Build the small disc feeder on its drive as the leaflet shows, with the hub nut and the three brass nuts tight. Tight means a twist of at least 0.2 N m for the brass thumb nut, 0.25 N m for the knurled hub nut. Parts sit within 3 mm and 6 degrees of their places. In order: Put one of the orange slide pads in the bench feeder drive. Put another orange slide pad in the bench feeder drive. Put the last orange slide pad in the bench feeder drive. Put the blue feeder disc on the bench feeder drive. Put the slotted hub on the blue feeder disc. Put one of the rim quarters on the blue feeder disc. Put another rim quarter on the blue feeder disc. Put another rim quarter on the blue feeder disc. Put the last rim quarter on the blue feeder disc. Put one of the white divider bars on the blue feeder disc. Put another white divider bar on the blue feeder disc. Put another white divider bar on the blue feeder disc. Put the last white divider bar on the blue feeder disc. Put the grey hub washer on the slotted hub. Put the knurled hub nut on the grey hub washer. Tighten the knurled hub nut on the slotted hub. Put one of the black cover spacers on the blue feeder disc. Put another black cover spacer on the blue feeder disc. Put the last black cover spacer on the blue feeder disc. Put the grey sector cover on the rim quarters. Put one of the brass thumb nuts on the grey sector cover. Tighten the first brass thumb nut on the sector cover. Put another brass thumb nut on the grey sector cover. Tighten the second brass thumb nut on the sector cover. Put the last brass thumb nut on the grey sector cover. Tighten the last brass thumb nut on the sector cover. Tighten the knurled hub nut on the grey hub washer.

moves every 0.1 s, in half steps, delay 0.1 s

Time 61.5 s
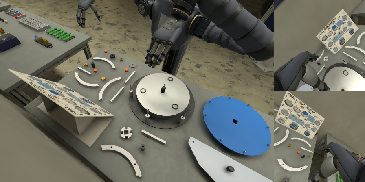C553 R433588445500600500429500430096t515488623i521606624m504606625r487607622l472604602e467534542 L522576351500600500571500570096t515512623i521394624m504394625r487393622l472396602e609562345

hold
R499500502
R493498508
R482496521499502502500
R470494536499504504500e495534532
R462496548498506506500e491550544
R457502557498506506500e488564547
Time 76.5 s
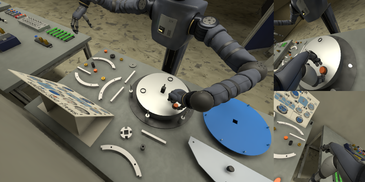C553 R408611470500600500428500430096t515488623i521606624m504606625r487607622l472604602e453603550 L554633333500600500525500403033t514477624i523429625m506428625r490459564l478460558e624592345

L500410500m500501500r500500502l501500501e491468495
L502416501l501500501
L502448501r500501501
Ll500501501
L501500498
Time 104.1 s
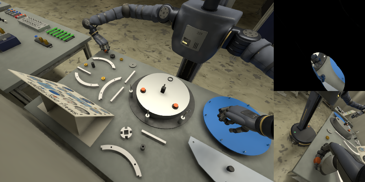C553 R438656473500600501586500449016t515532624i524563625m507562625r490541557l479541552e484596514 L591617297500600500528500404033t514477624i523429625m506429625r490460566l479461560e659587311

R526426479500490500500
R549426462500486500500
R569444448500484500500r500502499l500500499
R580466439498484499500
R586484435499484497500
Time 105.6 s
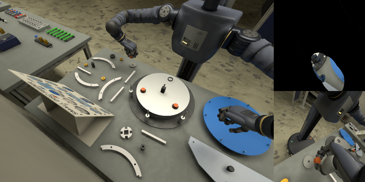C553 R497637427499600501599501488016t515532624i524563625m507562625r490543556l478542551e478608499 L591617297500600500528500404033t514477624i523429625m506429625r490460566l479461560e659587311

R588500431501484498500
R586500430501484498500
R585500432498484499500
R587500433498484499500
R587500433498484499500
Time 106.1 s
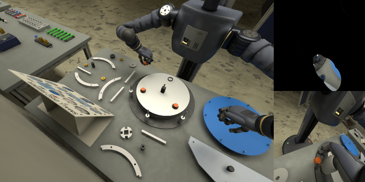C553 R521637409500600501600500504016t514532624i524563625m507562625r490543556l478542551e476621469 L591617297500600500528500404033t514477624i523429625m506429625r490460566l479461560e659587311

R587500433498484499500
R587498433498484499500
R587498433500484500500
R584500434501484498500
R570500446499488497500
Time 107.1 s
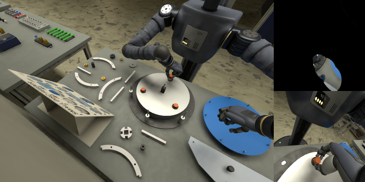C553 R555638383500600501597500525016t514532624i524563625m507562625r490543556l478542551e489626427 L591617297500600500528500404033t514477624i523429625m506429625r490460566l479461560e659587311

hold
R500500500
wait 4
R502504501
R502508501
R502508501
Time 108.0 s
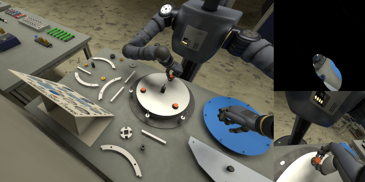C553 R555639382500600501597500525016t514532624i524563625m507562625r490543556l478542551e489626427 L591617297500600500528500404033t514477624i523429625m506429625r490460566l479461560e659587311

R499508502
R499508502
R500508500
R500508500
R500506500
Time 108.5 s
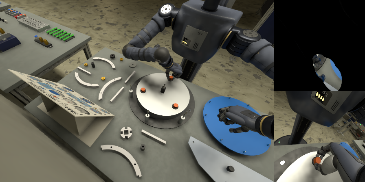C553 R555641383500600501597500525016t514532624i524563625m507562625r490543556l478542551e490627428 L591617297500600500528500404033t514477624i523429625m506429625r490460566l479461560e659587311

hold
R500502500
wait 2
Rt501510497i499495499m500495498
Rt500501500i500500501m500499500
Rt500499500i500502500m500502500
Rt500498500i500503500m500503500
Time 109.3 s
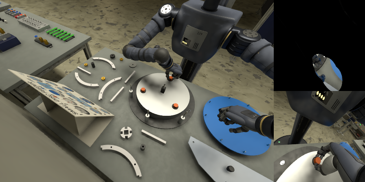C553 R555641383500600501597500525018t514530625i524563626m507563625r490543556l478542551e490627428 L591617297500600500528500404033t514477624i523429625m506429625r490460566l479461560e659587311

Rt500497499i500504499m500504500
Rt500494500i500507500m500508501r500499502l500499501
Ri500505500m500508501r500497503l501497503
Rt501496500m500508501r500498506l501498505
R500496500m500502500r500499504
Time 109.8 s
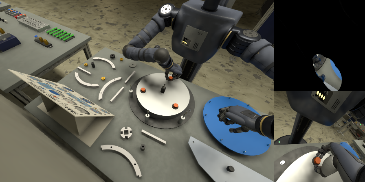C553 R555641383500600501597500525033t514523624i524570625m507572625r490540560l479539554e490627428 L591617297500600500528500404033t514477624i523429625m506429625r490460566l479461560e659587311

R500478500m500499500
R500456500r500500502l500500502
R500436500e484448478
R500420500i499500500r500500502l500500502e477428475
R498414499r500500502e484430473
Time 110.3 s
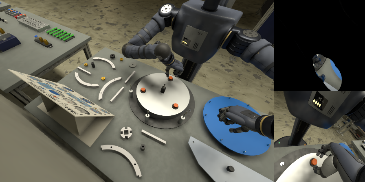C553 R555628382500600500597500525033t515523624i524571625m507571625r490540563l478539557e487617424 L591617297500600500528500404033t514477624i523429625m506429625r490460566l479461560e659587311

R500420500500500500500r500500502l501500502
R500450500r500500502
R500482500
hold
hold
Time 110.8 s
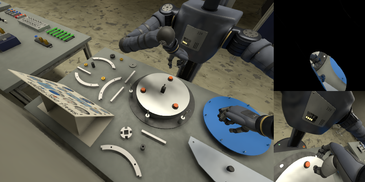C553 R555617382500600500597500525033t515523624i523571625m507571625r490540566l479539559e486610420 L591617297500600500528500404033t514477624i523429625m506429625r490460566l479461560e659587311

hold
hold
B504500497
B515500489
B525500480
B527499479
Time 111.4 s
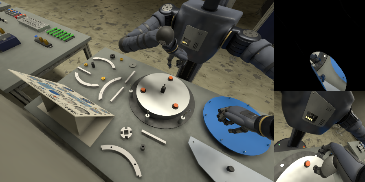C553 R552617381499600500597501523033t515523624i523571625m507571625r490540566l479539559e482610420 L586616295499600499526499403033t514477624i523429625m506429625r490460566l479461560e652587305

B517500486
hold
hold
hold
hold
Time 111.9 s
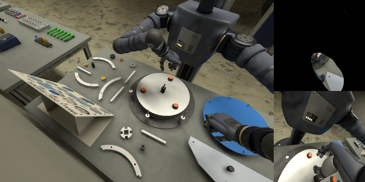C553 R546617378500600500598500520033t515523624i523571625m507571625r490540566l479539559e478610420 L577617291500600500523500403033t514477624i523429625m506429625r490460566l479461560e645587301

hold
hold
hold
hold
hold
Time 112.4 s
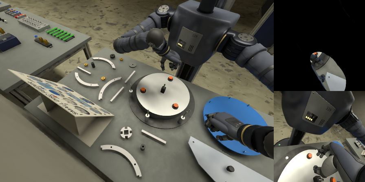C553 R545617378500600500598500520033t515523624i523571625m507571625r490540566l479539559e478610420 L577617291500600500523500403033t514477624i523429625m506429625r490460566l479461560e645587301

hold
B494500494
B481500480
L502496505 B468501467
R505496510 B464501463
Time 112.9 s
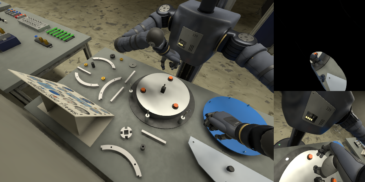C553 R546617382500600501599500516033t515523624i523571625m507571625r490540566l479539559e483610431 L575618294500600500519500402033t514477624i523429625m506429625r490460566l479461560e643587304

B471501472
B486500487
hold
L495508490
hold
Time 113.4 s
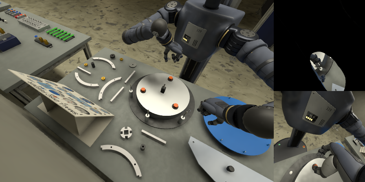C553 R551617393500600500600500510033t515523624i523571625m507571625r490540566l479539559e489610442 L573617303500600500513500401033t514477624i523429625m506429625r490460566l479461560e642587306

hold
hold
hold
hold
R504476495500502500500t500491500i500509500m500509500e496478492 L507476498500498500500t501509500i500491500m500491500
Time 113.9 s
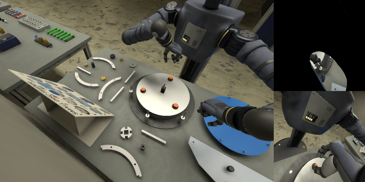C553 R551617393500600500600500510033t515523624i523571625m507571625r490540566l479539559e489610442 L573617303500600500513500401033t514477624i523429625m506429625r490460566l479461560e642587306

R513456488501504498500t500488500i500513500m500512500e493448485 L521452501502496501500t501513500i500488500m500487500
R531460464499508496500e496438475 L554458498506490502500
R548480441501514492500e509450463 L585480492508484501500
R559492427500518489500t500498500e523472451 L604494487510480501500m500499500
R562496426499518491500 L606500488510480501500
